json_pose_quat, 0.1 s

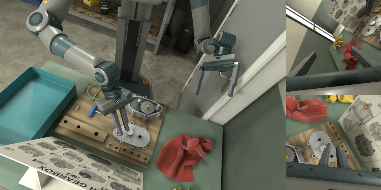R 743 -53 95, 43 31 -85, 57 -82 -1, 21. L 643 288 268, 88 -32 -36, -48 -55 -68, 128. Base. Camera 1041 -102 757, -58 17 -79, 4 98 18
{"right": {"position": [0.743, -0.053, 0.095], "rotation": [0.085, -0.918, -0.287, -0.260], "gripper": 0.021}, "left": {"position": [0.643, 0.288, 0.268], "rotation": [0.133, -0.688, 0.455, -0.550], "gripper": 0.128}, "base": [0.000, 0.000, 0.000]}

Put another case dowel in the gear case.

{"right": {"position": [0.778, -0.096, 0.085], "rotation": [0.070, -0.929, -0.253, -0.263]}, "left": {"rotation": [0.133, -0.689, 0.455, -0.549]}}
